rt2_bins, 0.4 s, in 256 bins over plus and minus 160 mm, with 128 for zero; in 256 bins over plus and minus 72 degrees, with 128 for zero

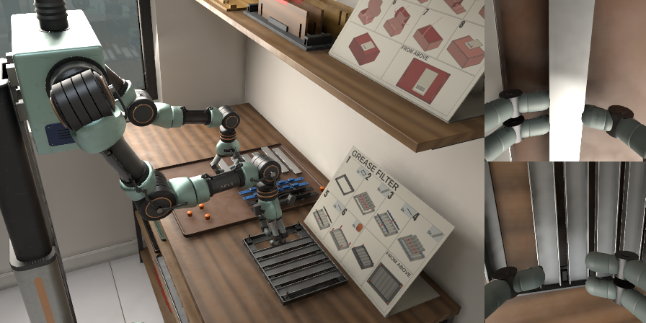R 531 -217 66, 7 -18 -98, 1 -98 18, 33, tips 0 -26 130, 12 24 130, -12 24 130. L 571 234 16, 0 0 -100, -100 0 0, 23, tips 0 21 129, 12 -19 130, -12 -19 130. Base. Camera 25 -1093 974, 35 77 -53, 92 -40 2

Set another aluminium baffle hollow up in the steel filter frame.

0 128 152 131 146 128 129 189 128 128 128 128 128 128 128 128 128 138 98 184 111 126 143 238 128 128 128 128 128 128 128 128 128 128 128 128
